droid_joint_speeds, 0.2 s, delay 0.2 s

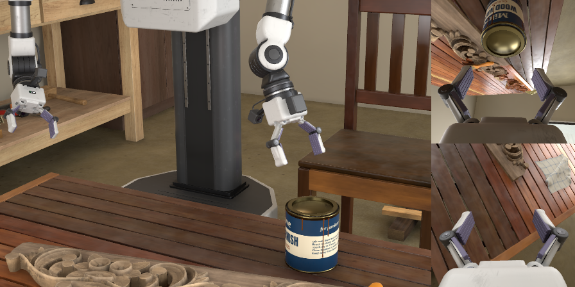R joints 106 -8 103 137 -53 -20, 602 -71 190, 53 60 -60, 85 -42 33, 96. L joints 117 40 84 90 29 -69, 565 621 216, 17 43 -89, -93 37 -1, 96. Torso joints 499. Camera 1844 1156 708, -82 -47 -31, -49 87 -2

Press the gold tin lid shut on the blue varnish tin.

[0.00, 0.00, 0.00, 0.00, 0.00, 0.00, 0.00, 0.01, -0.01, 0.01, 0.01, 0.01, 0.00, 0.00, 0.000]
